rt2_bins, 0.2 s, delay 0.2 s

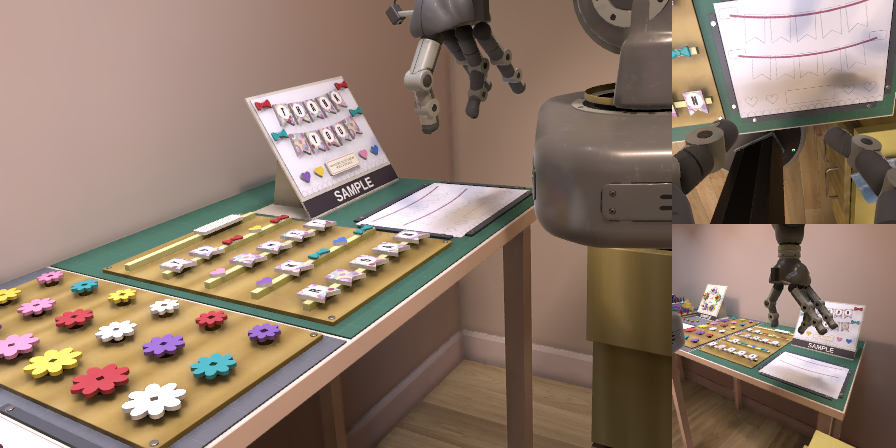R 288 -320 160, -1 -3 -100, -49 -87 3, 76, tips 0 -53 176, 30 125 157, 0 47 178, -30 125 157. Camera 151 700 321, 29 -91 -30, -96 -28 -9

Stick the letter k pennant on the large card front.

0 138 150 124 129 128 197 148 128 132 128 128 128 128 128 128 128 128 128 127
